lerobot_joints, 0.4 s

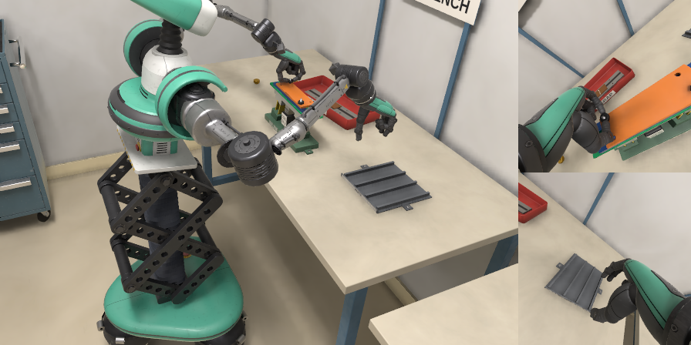R joints 93 88 -65 109 82 -74 22, 490 -410 1074, 1 0 -100, 100 -1 1, 65, tips 15 6 125, 24 86 126, 6 87 125, -10 40 66, -21 39 59. L joints 114 42 -96 119 66 -80 79, 490 67 1018, 1 0 -100, -100 2 -1, 7, tips 17 -31 106, 18 -61 108, 6 -44 65, -10 -42 58, -21 -41 53. Torso joints 231. Base. Camera -279 -1309 1750, 35 73 -58, 91 -41 2
{"right_j1.pos": 92.8, "right_j2.pos": 88.2, "right_j3.pos": -64.6, "right_j4.pos": 109.2, "right_j5.pos": 82.5, "right_j6.pos": -74.4, "right_j7.pos": 22.2, "right_grip.pos": 68, "right_thumb_x.pos": 15.4, "right_thumb_y.pos": 6.4, "right_thumb_z.pos": 124.5, "right_index_x.pos": 23.7, "right_index_y.pos": 86.2, "right_index_z.pos": 125.6, "right_middle_x.pos": 6.3, "right_middle_y.pos": 86.6, "right_middle_z.pos": 125.4, "right_ring_x.pos": -9.7, "right_ring_y.pos": 40.1, "right_ring_z.pos": 66.3, "right_little_x.pos": -21.4, "right_little_y.pos": 39.4, "right_little_z.pos": 59.1, "left_j1.pos": 114.2, "left_j2.pos": 42.0, "left_j3.pos": -95.6, "left_j4.pos": 119.0, "left_j5.pos": 66.4, "left_j6.pos": -80.4, "left_j7.pos": 78.8, "left_grip.pos": 7, "left_thumb_x.pos": 17.2, "left_thumb_y.pos": -31.0, "left_thumb_z.pos": 106.3, "left_index_x.pos": 18.4, "left_index_y.pos": -61.4, "left_index_z.pos": 107.7, "left_middle_x.pos": 6.3, "left_middle_y.pos": -44.4, "left_middle_z.pos": 64.5, "left_ring_x.pos": -9.7, "left_ring_y.pos": -41.9, "left_ring_z.pos": 57.9, "left_little_x.pos": -21.5, "left_little_y.pos": -40.7, "left_little_z.pos": 52.6, "t1.pos": 231.0, "forward.pos": 0.0, "left.pos": 0.0, "turn_left.pos": 0.0}

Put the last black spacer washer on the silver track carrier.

{"right_j1.pos": 92.8, "right_j2.pos": 88.1, "right_j3.pos": -64.6, "right_j4.pos": 109.1, "right_j5.pos": 82.4, "right_j6.pos": -74.4, "right_j7.pos": 22.2, "right_grip.pos": 68, "right_thumb_x.pos": 15.5, "right_thumb_y.pos": 5.8, "right_thumb_z.pos": 124.5, "right_index_x.pos": 23.7, "right_index_y.pos": 86.4, "right_index_z.pos": 125.6, "right_middle_x.pos": 6.3, "right_middle_y.pos": 86.8, "right_middle_z.pos": 125.4, "right_ring_x.pos": -9.7, "right_ring_y.pos": 40.1, "right_ring_z.pos": 66.4, "right_little_x.pos": -21.4, "right_little_y.pos": 39.5, "right_little_z.pos": 58.4, "left_j1.pos": 113.5, "left_j2.pos": 41.9, "left_j3.pos": -96.0, "left_j4.pos": 119.0, "left_j5.pos": 65.5, "left_j6.pos": -80.1, "left_j7.pos": 79.2, "left_grip.pos": 4, "left_thumb_x.pos": 16.8, "left_thumb_y.pos": -32.2, "left_thumb_z.pos": 105.3, "left_index_x.pos": 19.1, "left_index_y.pos": -57.2, "left_index_z.pos": 105.9, "left_middle_x.pos": 6.3, "left_middle_y.pos": -44.5, "left_middle_z.pos": 64.5, "left_ring_x.pos": -9.7, "left_ring_y.pos": -41.7, "left_ring_z.pos": 58.1, "left_little_x.pos": -21.2, "left_little_y.pos": -40.8, "left_little_z.pos": 52.6, "t1.pos": 230.9, "forward.pos": -0.2, "left.pos": 0.0, "turn_left.pos": 0.0}
